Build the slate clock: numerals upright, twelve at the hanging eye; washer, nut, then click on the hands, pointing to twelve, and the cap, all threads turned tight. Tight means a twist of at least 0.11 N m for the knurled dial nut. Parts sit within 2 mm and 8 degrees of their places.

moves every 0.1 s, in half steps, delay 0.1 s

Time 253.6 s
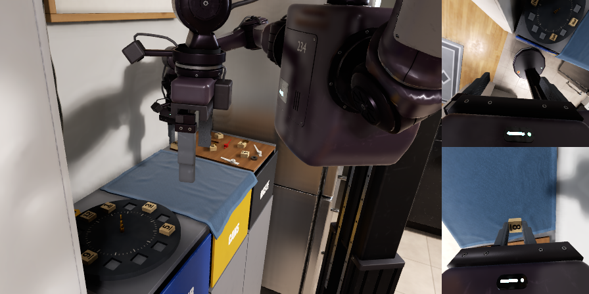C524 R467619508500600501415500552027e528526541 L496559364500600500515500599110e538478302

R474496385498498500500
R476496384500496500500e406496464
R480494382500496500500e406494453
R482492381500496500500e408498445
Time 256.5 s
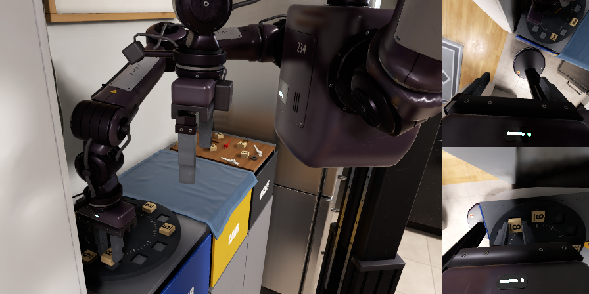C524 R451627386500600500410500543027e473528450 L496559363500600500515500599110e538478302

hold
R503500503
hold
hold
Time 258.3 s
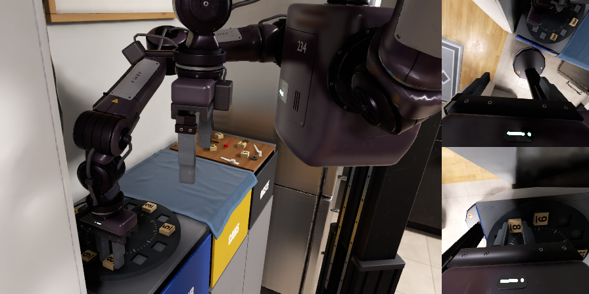C524 R451632387500600500409500542036e474530449 L496559363500600500515500599110e538478302

hold
R502496502
R502482502
R501466504
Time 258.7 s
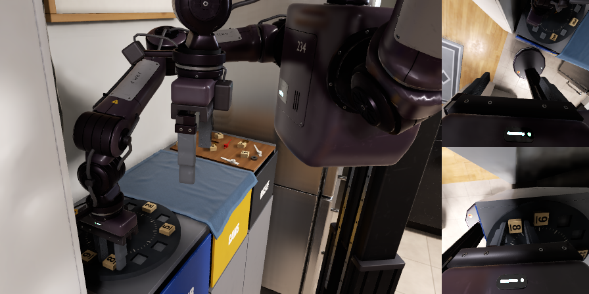C524 R451631386500600500409500542037e473530450 L496559363500600500515500599110e538478302

R501450514
R506442527
R511450557
R513464587
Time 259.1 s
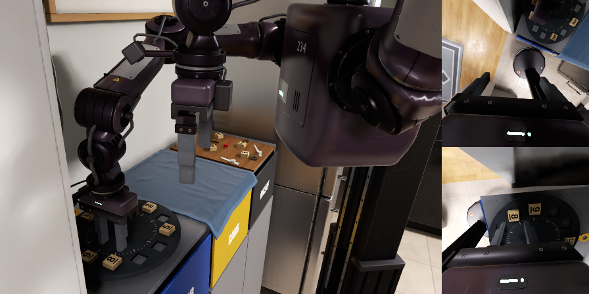C524 R452620393500600500409500542037e472523459 L496559363500600500515500599110e538478302

R514480608e497478599
R516492617e505482607
R518500619e514490610
R518502617e523492602
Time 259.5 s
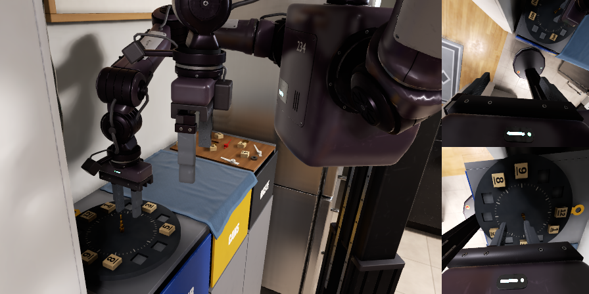C524 R455617418500600500409500542037e473519483 L496559364500600500515500599110e538478302

R518502617e531494604
R518502617e541498600
R516504619e547496594
R518502619
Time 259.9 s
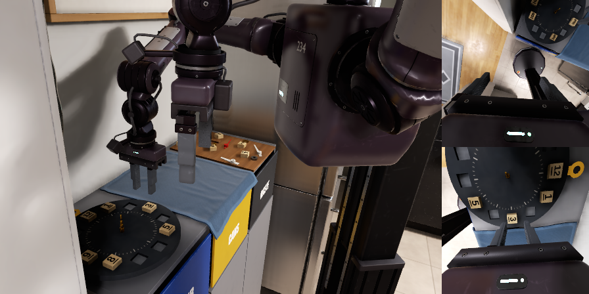C524 R459618444500600500409500542037e482518507 L496559363500600500515500599110e538478302

R516500617
R518504617500500500503
R515502615
R517502615
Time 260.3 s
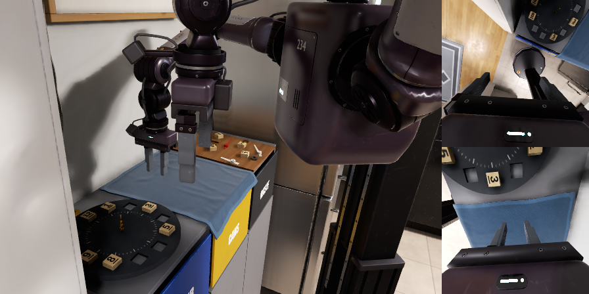C524 R462619470500600499409500542040e499519526 L496559364500600500515500599110e538478302

R522502616
R526502615
R535502611
R546502607
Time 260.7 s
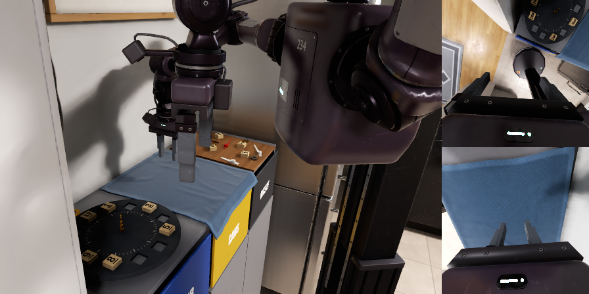C524 R467620496500600499409500542040e521523539 L496559364500600500515500599110e538478302

R557500600e606530526
R566500594e608528517
R575502588e608514509
R582502584e602494500
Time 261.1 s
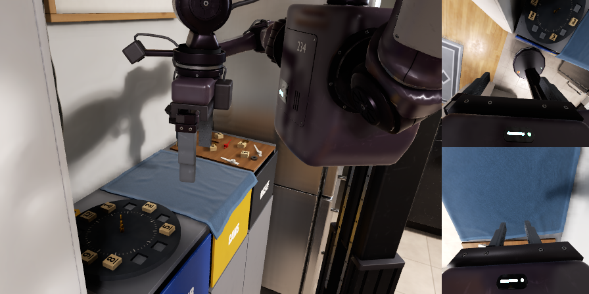C524 R482620518500600499409500542040e547528543 L496558364500600500515500599110e538478302

R586502581502502500500e595476493
R585500579e587466487 Le496498501
R585500579
R585502579
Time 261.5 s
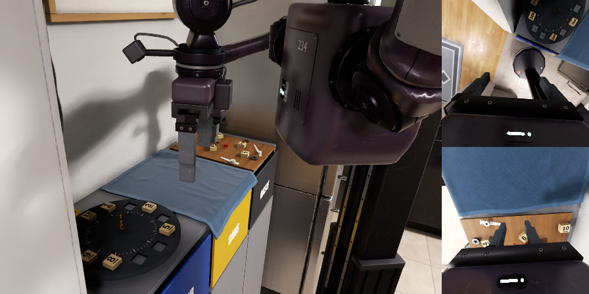C524 R501621536500600500410500543040e568523540 L496559364500600500515500599110e538478302

R586502581
R585502579e558486475
R582506574e546488477
R574510567e531488483
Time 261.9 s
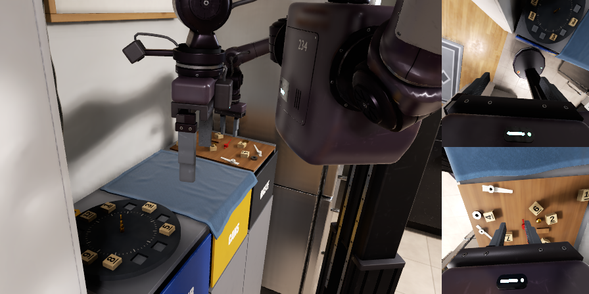C524 R519622554500600500410500543040e581519534 L496558364500600500515500599110e538478302

R562518556e516498490
R546528543e505504497
R526534523e497510503
R511532506
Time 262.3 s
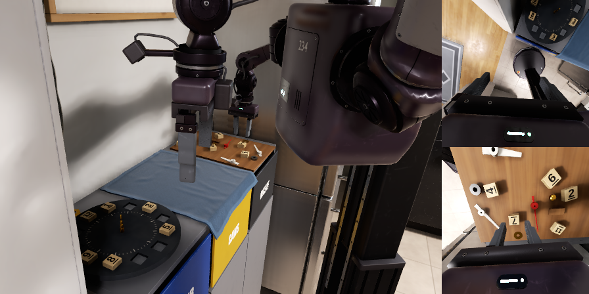C524 R529628564500600500410500543040e583519533 L496559364500600500515500599110e538478302

R504518499
R502504498
hold
hold
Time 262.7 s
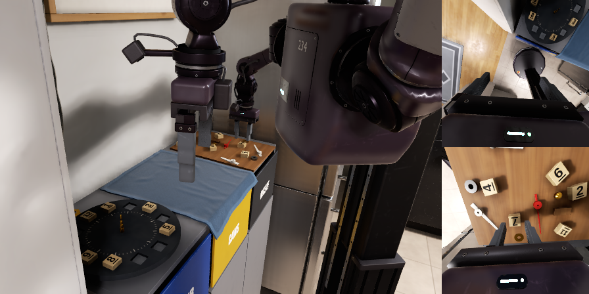C524 R529631564500600500410500543040e583520533 L496559364500600500515500599110e538478302

hold
hold
R501498496
R501498494
hold
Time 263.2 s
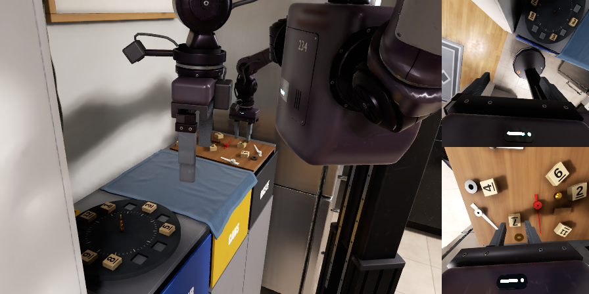C524 R529631564500600500410500543040e583520533 L496559364500600500515500599110e538478302

hold
hold
R503510497
R503522497500502500500
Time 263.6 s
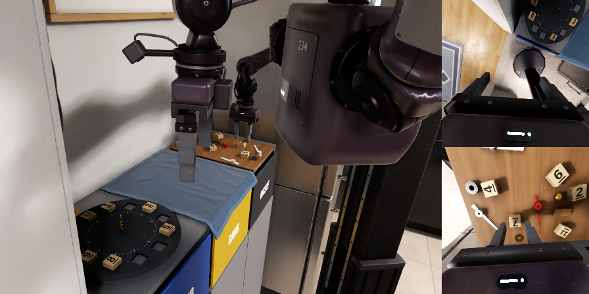C524 R529632564500600500410500543040e583520533 L496559364500600500515500599110e538478302

R502522498
R502516500
R504512499
R502508498
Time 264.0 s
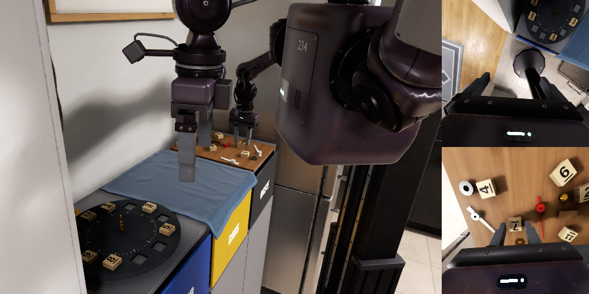C524 R529636564500600500410501543040e581522534 L496559364500600500515500599110e538478302

R502504498
R502500498500500502477
hold
R504500499500500500500
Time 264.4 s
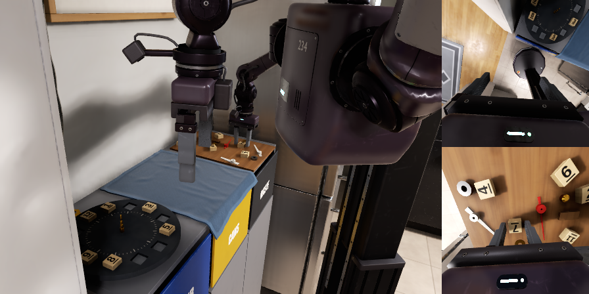C524 R529637563500600500410500543040e581522534 L496559364500600500515500599110e538478302

hold
R502498498
hold
hold
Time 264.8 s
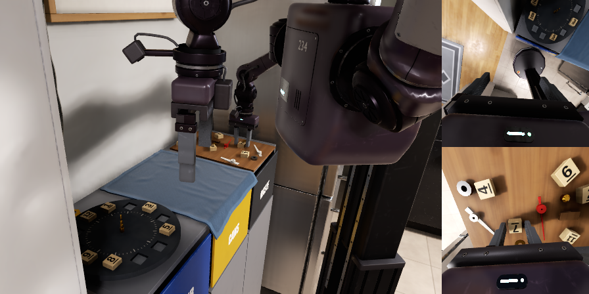C524 R529637563500600500410500543038e581522534 L496559364500600500515500599110e538478302

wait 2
R502498500
R502496500
R502482500
R502466498
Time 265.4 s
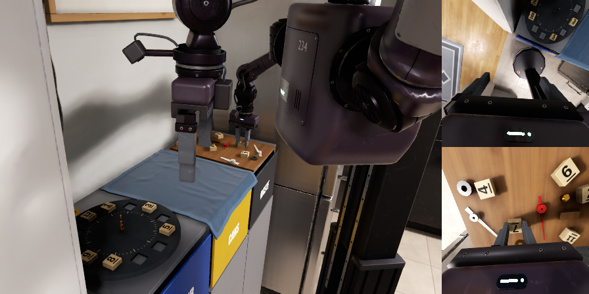C524 R529636564500600500410500543027e581521534 L496559364500600500515500599110e538478302

R496452491500498500500e516490490
R488442482500496500500
R467446462500490500500
R444458441500482500500
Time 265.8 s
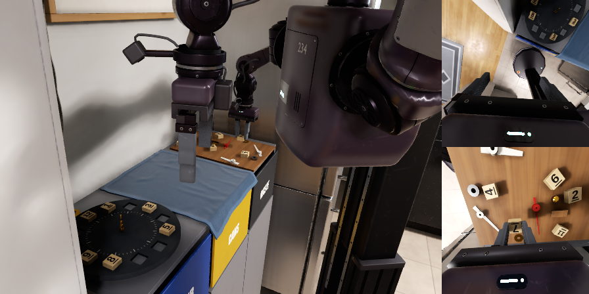C524 R527625561500600500409500541027e584518532 L496559364500600500515500599110e538479302

R429476428500476500500
R423488419500474498500e452512525
R420492417500474500500e443518527
R420494417500474500500e430518528
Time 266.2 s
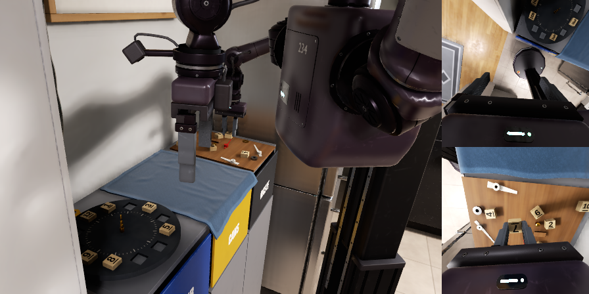C524 R510621544500600500403500524027e574520537 L495559364500600500515500599110e538479302

R422494415498474500500
R422494415498472500500
R420494415500472502500
R420496415500474502500
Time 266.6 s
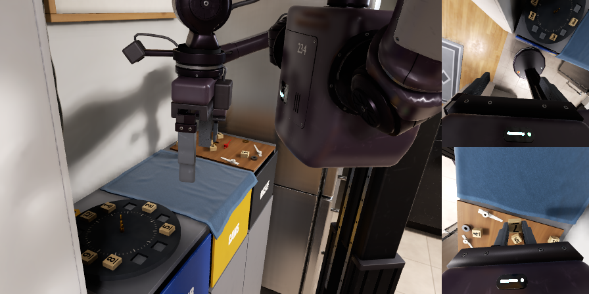C524 R492620526500600500400500503027e555523542 L496559364500600500515500599110e538479302

R422496415500474500500
R426496414500474500500
R435494408500474500500
R445494400500472500500e395510478
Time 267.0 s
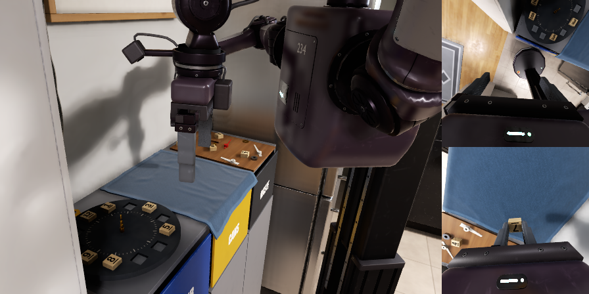C524 R474619507500600500402500483027e531527541 L495559364500600500515500599110e538479302

R458494393500472502500e397504470
R469494386498474502500
R483494385498474500500
R495494384500472500500
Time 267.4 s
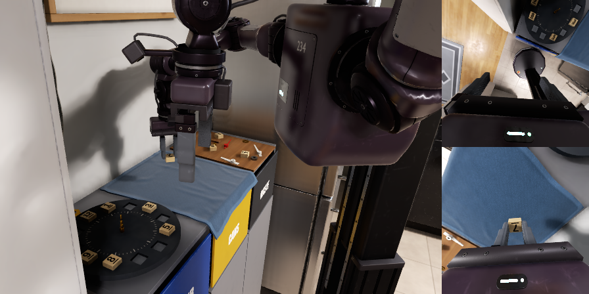C524 R465618483500600500407500462027e510528533 L496559364500600500515500599110e538478302

R501494383500472500500e408490438
R502494381500474500500e406470427
R501494383500474500500e411464413 Le496502501
R501496385500474500500e420476407
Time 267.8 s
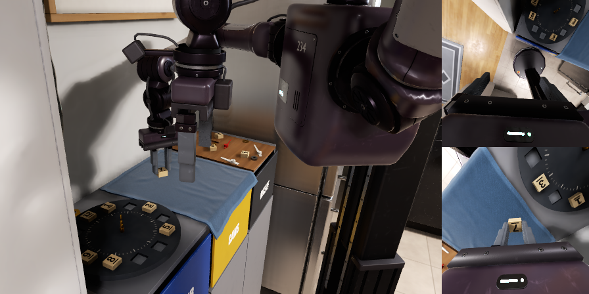C524 R464618457500600500417500444027e490523517 L496559364500600500515500599110e538478302

R501494385498474500500e433490402
R505496382498472500500e440482396
R503496385500472500500e448484387
R501494385500474502500e459492390
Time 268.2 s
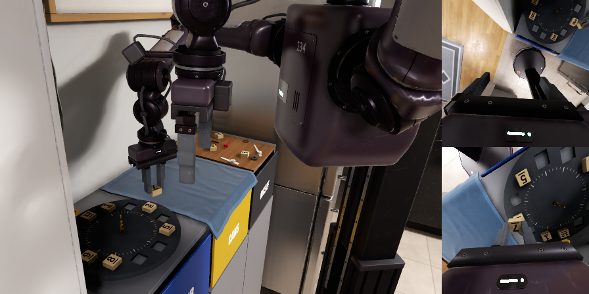C524 R464617431500600500431500427027e476520494 L496559364500600500515500599110e538479302

R503496385498474500500e471492388
R503498385498474500500e482480381
R501504393498476500500e491490387
R502512407498478500500
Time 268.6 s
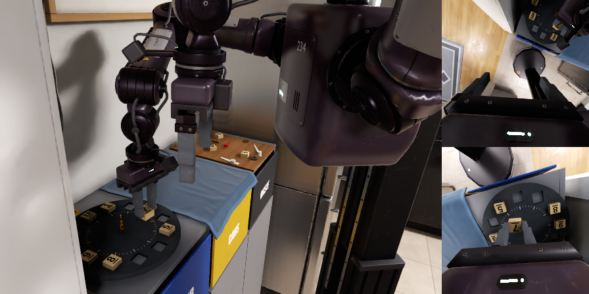C524 R464617405500600500447500415027e471517469 L496559363500600500515500599110e538479302

R503526432498484500500
R503538456500490502500
R500540482498494502500
R502532498498496500500
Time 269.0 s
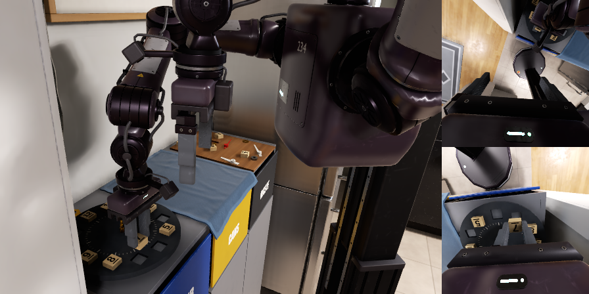C524 R464624390500600500457500410027e472522456 L496559363500600500515500599110e538478302

R501518504
R501504504
hold
hold
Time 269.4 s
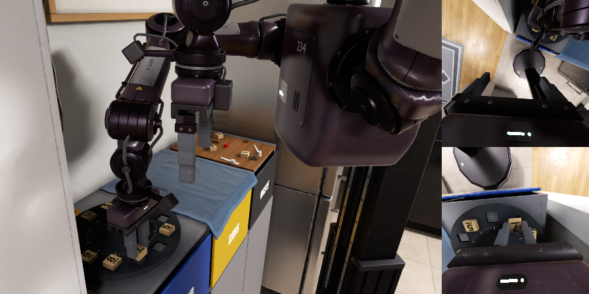C524 R464627391500600500458500409027e472524456 L496559363500600500515500599110e538478302

hold
hold
R501498506
hold
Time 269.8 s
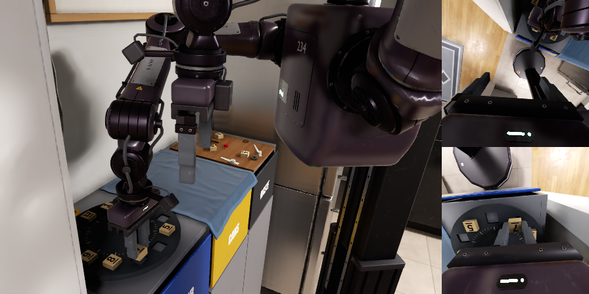C524 R464627391500600500458500409027e472524456 L496559363500600500515500599110e538478302

hold
hold
R505508503
R507516503
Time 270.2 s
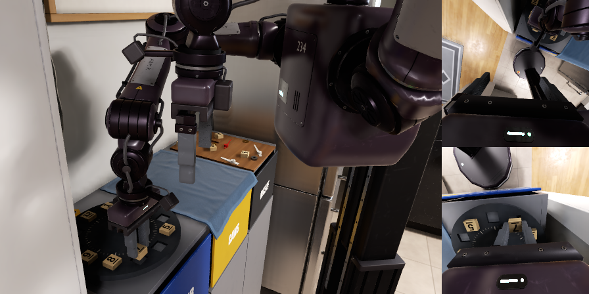C524 R464627391500600500458500409027e472524457 L496559363500600500515500599110e538478302

R505518503
R500516502
R500512502
R503512503
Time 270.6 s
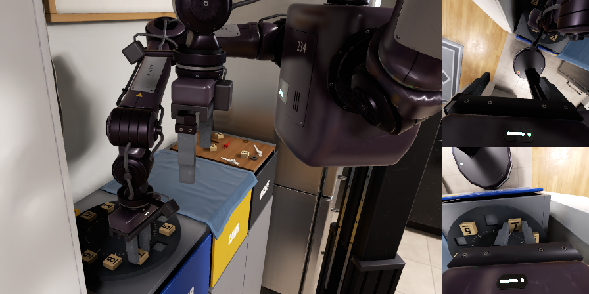C524 R464631391500600500458500409027e472526456 L496559363500600500515500599110e538478302

hold
hold
hold
R502494502
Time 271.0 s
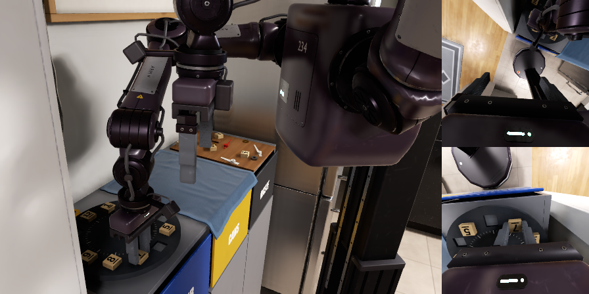C524 R464631391500600500458500409027e472526456 L496559363500600500515500599110e538478302

R502484502
R502484502
R505490503
hold
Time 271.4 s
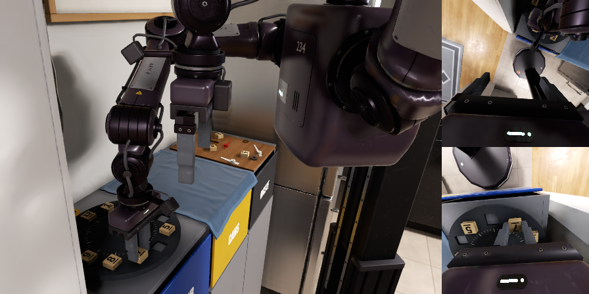C524 R465629391500600500458500409027e472525456 L496559363500600500515500599110e538478302

hold
R500506502
R500514502
R500514502
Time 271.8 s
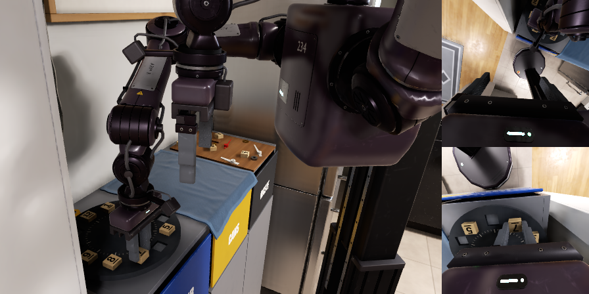C524 R464630391500600500458500409027e472526456 L496559363500600500515500599110e538478302

R504512501
R504506501
hold
hold
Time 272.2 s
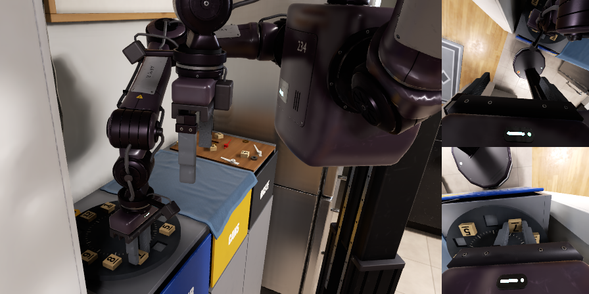C524 R464631391500600500458500409027e472527456 L496559363500600500515500599110e538478302

hold
R502506502500500500510
hold
hold
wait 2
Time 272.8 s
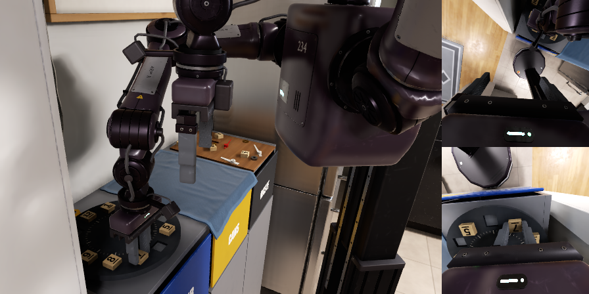C524 R464632391500600500458500409029e472527455 L496559363500600500515500599110e538478302

hold
R503488503
R503472503
R502454510
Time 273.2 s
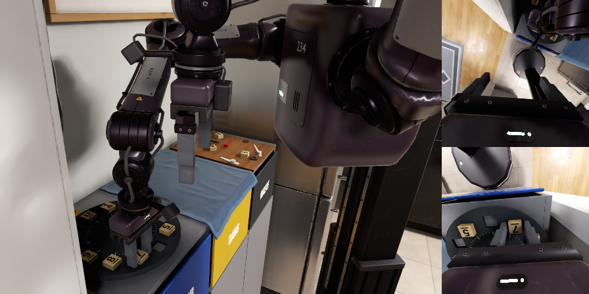C524 R464631391500600500458500409037e472526456 L496559363500600500515500599110e538478302

R502442520500498500500e497458523
R500444545500494500500
R499460580500490498500
R497476607500486498500
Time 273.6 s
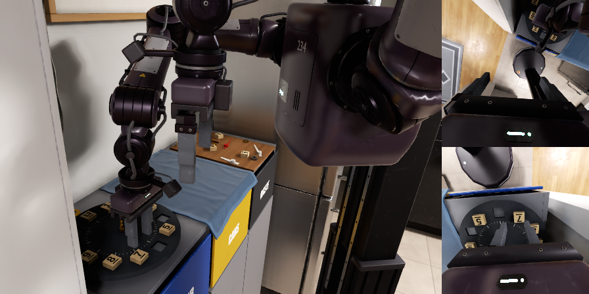C524 R464620396499600500460500408037e471519462 L496559363500600500515500599110e538478302

R496490620500484500500
R497498624500484500500
R497502624500484500500e529486602
R498504621502484500500e536486599
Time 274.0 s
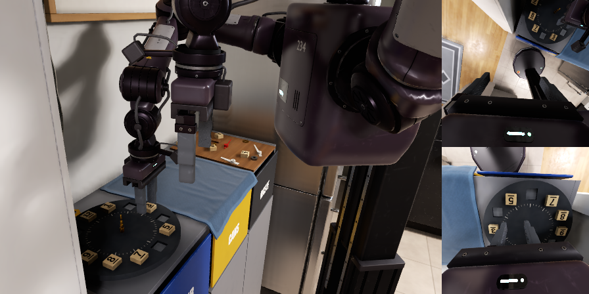C524 R463618425500600500472499404037e476513492 L496559364500600500515500599110e538478302

R498502621502486500500e544492595
R496502622500486500500e554500597
R496504622500484500500e562516595
R499504623500484500503e571532591
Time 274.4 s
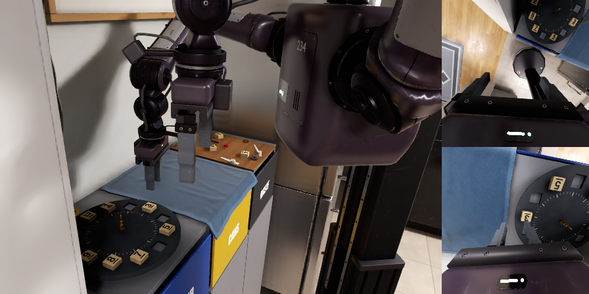C524 R462618448500600500482500402037e485512509 L496559363500600500515500599110e538478302

R501502623500484500500e581530587
R509504623502484500500
R517504621502486500500
R528502617502486500500
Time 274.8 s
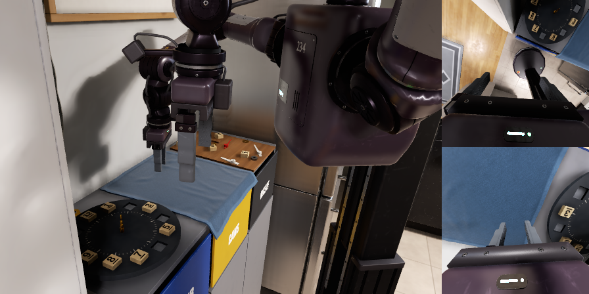C524 R463620479500600500496500400040e508519533 L496558364500600500515500599110e538479302

R537502613500484500500
R547502610500484500500
R555502609502484502500
R560502605502484502500e607526519
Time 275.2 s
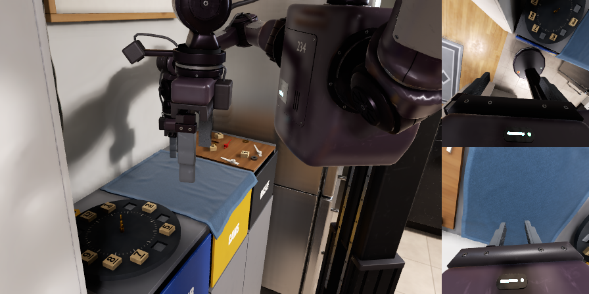C524 R471620505500600499507499400040e534527542 L496559364500600500515500599110e538479302

R562504603500484500500e598510509
R562504605502484500500e586498501
R562502603502484500500e577488497
R561502601500484500500e564484494
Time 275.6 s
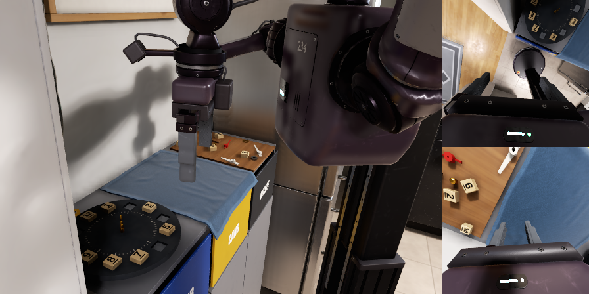C524 R485621529500600500519500402040e555527542 L496559364500600500515500599110e538479302

R559506598500486500500e550486493
R550514585502488500500e537494490
R539524567502490500500
R528532543500494500500
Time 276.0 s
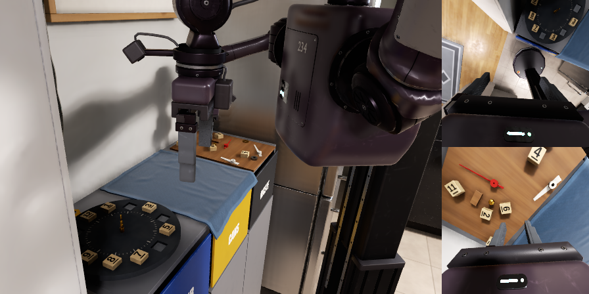C524 R497624549500600500529500404040e564525541 L496558364500600500515500599110e538479302

R514534517
R505526503
R502512498502498500500
hold
